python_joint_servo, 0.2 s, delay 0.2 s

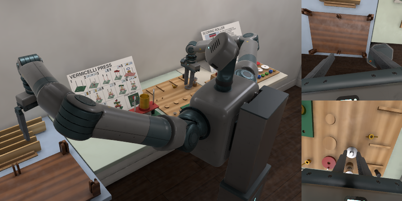R joints 106 72 -122 95 -86 73 -57, 542 -555 42, 0 0 -100, 98 -22 0, 33. L joints -16 123 21 97 122 -88 17, 501 519 341, 0 0 -100, 0 -100 0, 128. Torso joints 676. Base. Camera -373 969 1080, 52 -65 -56, -77 -64 3
right.servo_j([1.852, 1.263, -2.129, 1.656, -1.505, 1.271, -0.989])
right.gripper.move(0.033)
left.servo_j([-0.279, 2.151, 0.359, 1.694, 2.125, -1.528, 0.299])
left.gripper.move(0.128)
torso.move(0.676)
base.move(0.000, 0.000, 0.000)

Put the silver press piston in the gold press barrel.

right.servo_j([1.851, 1.261, -2.128, 1.653, -1.503, 1.274, -0.991])
right.gripper.move(0.009)
